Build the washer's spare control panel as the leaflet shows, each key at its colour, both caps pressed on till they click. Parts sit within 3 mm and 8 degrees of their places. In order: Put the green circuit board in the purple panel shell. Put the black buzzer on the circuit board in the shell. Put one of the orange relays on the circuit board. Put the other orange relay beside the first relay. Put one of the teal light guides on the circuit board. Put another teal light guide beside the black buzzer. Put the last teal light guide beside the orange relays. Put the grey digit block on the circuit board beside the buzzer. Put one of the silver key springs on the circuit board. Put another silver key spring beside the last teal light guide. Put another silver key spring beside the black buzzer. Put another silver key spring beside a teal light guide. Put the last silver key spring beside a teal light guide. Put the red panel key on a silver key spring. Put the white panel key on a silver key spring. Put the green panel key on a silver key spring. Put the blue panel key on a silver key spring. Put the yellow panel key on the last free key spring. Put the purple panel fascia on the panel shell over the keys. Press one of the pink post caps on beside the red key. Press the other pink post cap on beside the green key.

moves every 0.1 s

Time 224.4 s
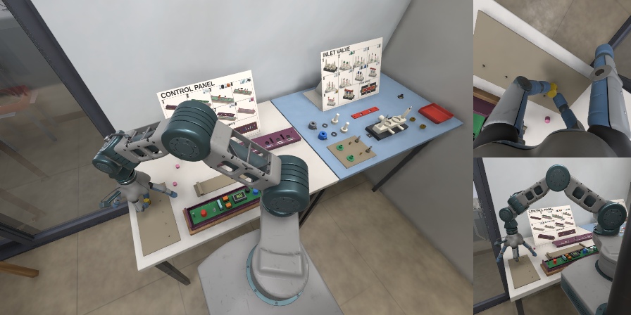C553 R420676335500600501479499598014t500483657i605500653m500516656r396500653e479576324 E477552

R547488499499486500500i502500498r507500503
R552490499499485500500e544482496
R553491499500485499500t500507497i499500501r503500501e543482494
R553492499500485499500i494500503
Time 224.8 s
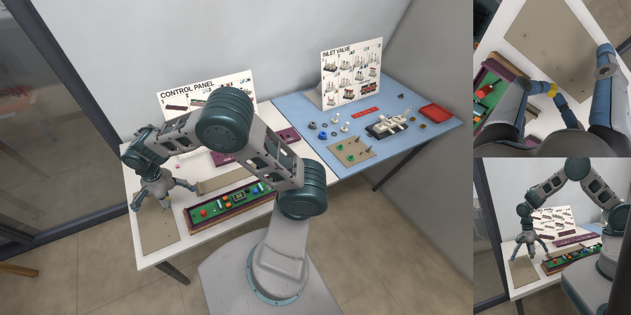C553 R438672335499600501461499592014t500483657i607500651m500516656r402500655e497567322 E477552

R553492499499485499500i495500503
R553491499499485499500i499500500
R553491499500485499500i498500501
R553492499500485499500
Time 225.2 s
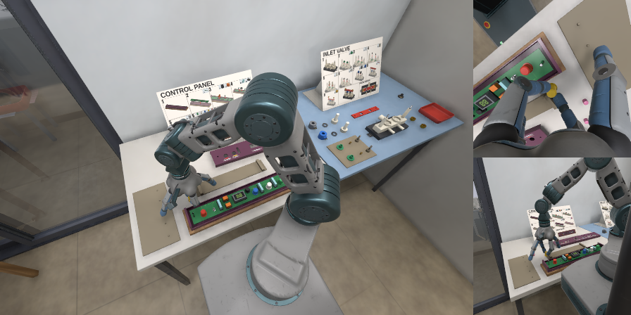C553 R464668334499600500439499579013t500483657i602500654m500516656r402500655e515558319 E477552

R550493499499486499500
R545495498499487499500
R533499495500490499500
R519504491500494499500
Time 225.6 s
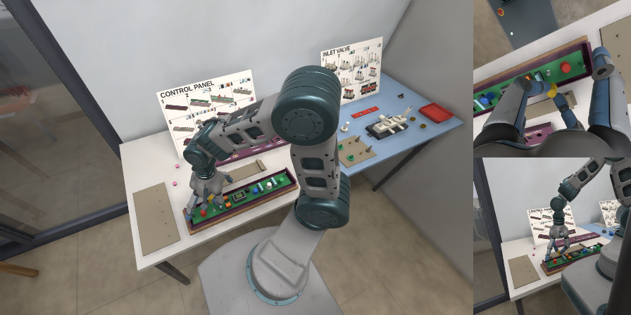C553 R480667333499600500426500567013t500483657i601500655m500516656r402500655e530553315 E477552

R507507492
R502506494
hold
R500501499
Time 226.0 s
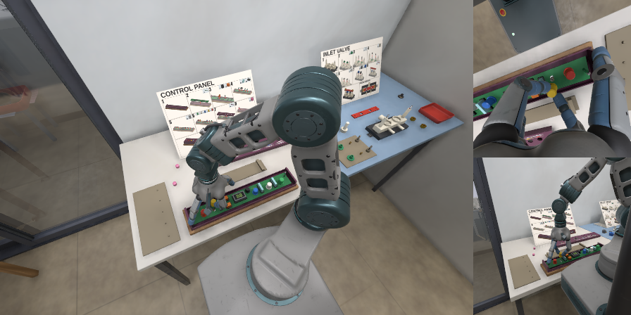C553 R481669330500600500425500567013t500483657i601500655m500516656r402500655e530553314 E477552

hold
hold
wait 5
Ri499500500m500491496
hold
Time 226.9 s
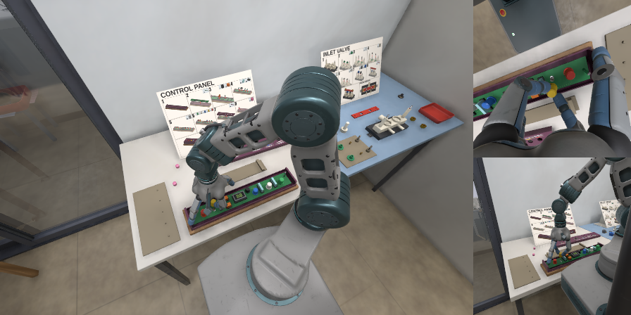C553 R481669330500600500426500567013t500483657i601500655m500516656r402500655e530553314 E477552

hold
R500500499i498500501
R500501497
R500502495
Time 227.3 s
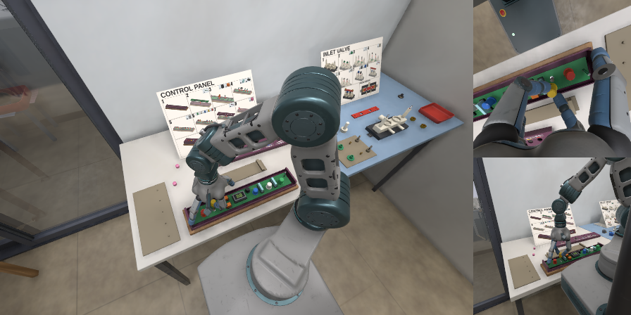C553 R481669330500600500426500567014t500484656i598500655m500516657r402500655e530553314 E477552

R500502494
R500502494
R500502495
R500503497
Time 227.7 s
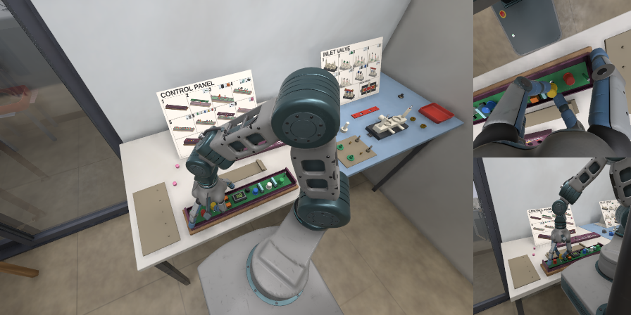C553 R481670328500600500426500567014t500484656i598500656m500516657r402500655e529553314 E477552

R500505498
R500506499
R500506500
R501506500
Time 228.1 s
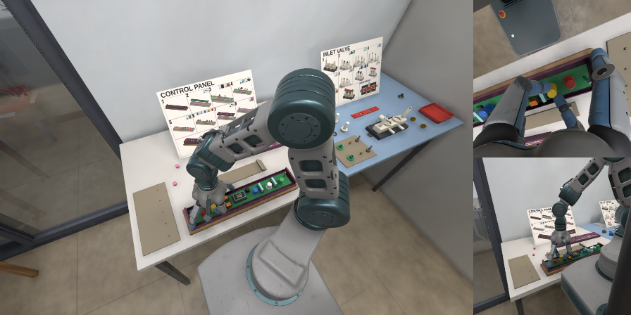C553 R481672327500600500426500567014t500484656i598500656m500516657r402500655e528553314 E477552

R501506500
R500505500
R500504500
hold
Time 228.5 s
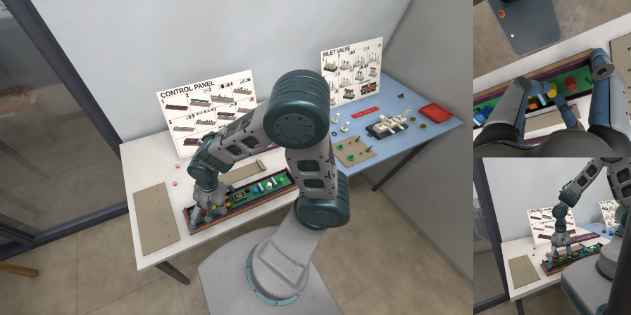C553 R481674327500600500426500567013t500484656i598500656m500516657r402500655e526554314 E477552

hold
R500500500t500505498m500493497
Rt500502499m500497499
Rt500499500m500501500
Rt500497500m500503500
R500500500t500497500
hold
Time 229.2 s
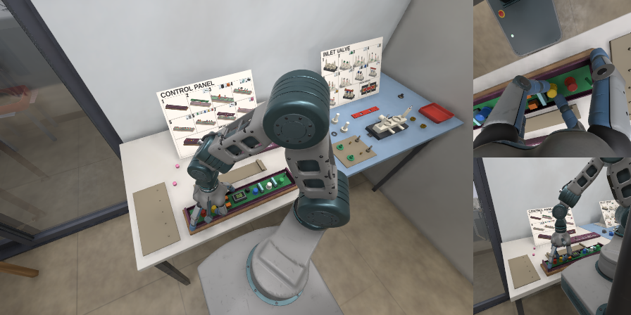C553 R481674327500600500426500567019t500481657i598500656m500519657r402500655e526554314 E477552

R500498500i509500495m500502500r491500496
R500488500t500499500i515500491m500502500r483500490
R500478500i515500491m500502500r482500489
R500476500t500498501i514500490r485500489
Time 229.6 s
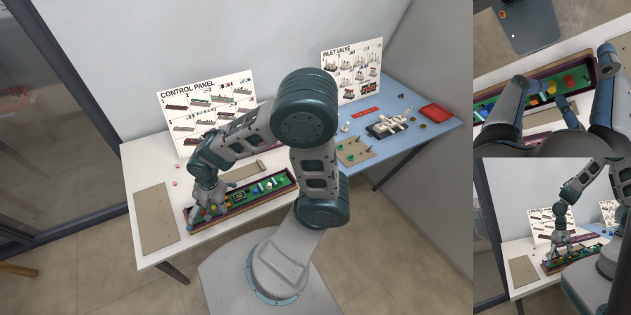C553 R482671327500600500426500567022t500480657i607500650m500521657r392500650e530552313 E477552

R500481500i512500491r489500492
R499490501i510500492m500501500r492500494
Rr495500496
R500500500i504500497
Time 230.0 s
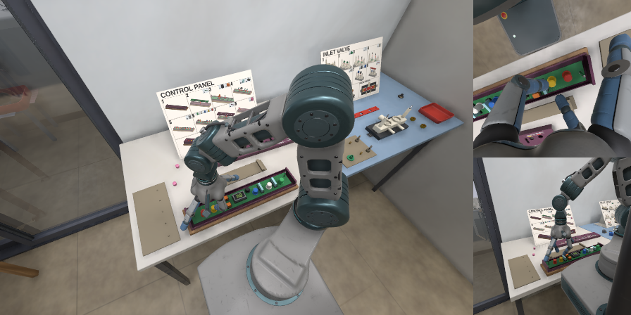C553 R481665327500600500426500567025t500478658i622500640m500522657r377500639e533551313 E477552

hold
hold
Rt500490504i496500504m500510504r504500504
Rt500467507i486500511m500533507r513500510
Rt500444503i476500516m500556504r523500516
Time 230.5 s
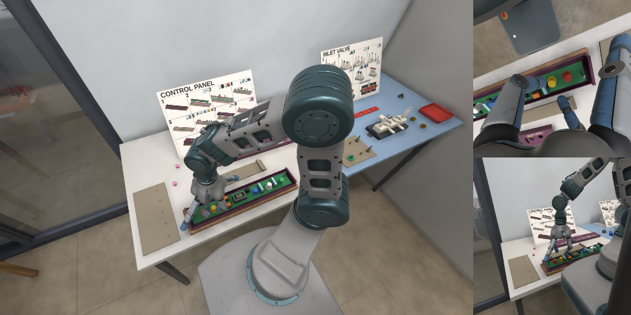C553 R481664327500600500426500567036t500472660i622500640m500527659r378500640e533551313 E477552

Rt500447497i474500515m500557497r526500515
Rt500461493i481500510m500543493r519500510
hold
hold
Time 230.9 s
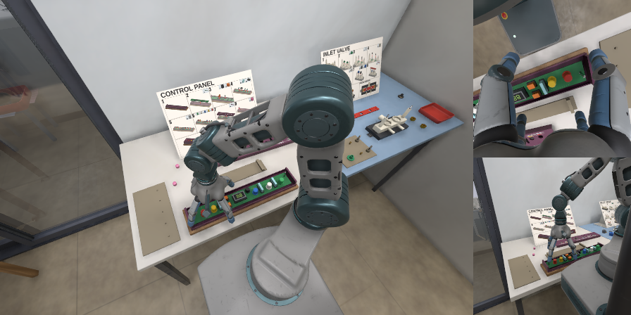C553 R481665327500600500426500567157t500411659i596500656m500587659r404500656e533551313 E477552

hold
R506499510500504500500t500505499i494500500m500495499r507500500
R512498521500509500500t500511500i488500500m500488500r513500500
R518497533500513500500t500511500i488500500m500488500r512500500e511502503
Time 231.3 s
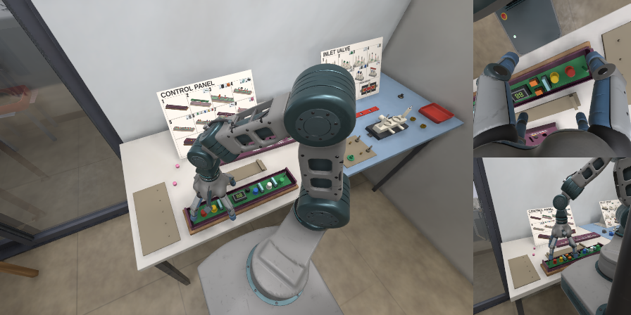C553 R483664330500600500428500570160t500411658i590500658m500590657r410500658e535551313 E477552

R522495541500516500500t500507500i489500500m500494500r510500500
R525495545500519500500t500507501i490500502m500489502r510500502
R526495547500519500500t500503500i497500500m500497500r503500500
R526495547500519500500t500508501i489500501m500487501r512500501
